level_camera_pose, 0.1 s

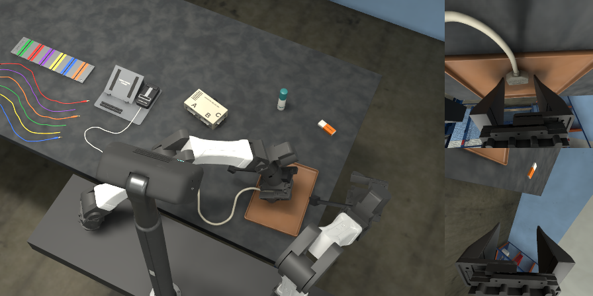R 405 1483 733, 33 57 75, 6 -81 58, 75. L 191 1615 772, 45 89 -10, 27 -2 96, 60. Camera 1634, 2 87 50, 100 -2 0
R601871433533557575506419558075 L548904443545589490527498596060

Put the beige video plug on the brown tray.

L547904443544589489527498596060
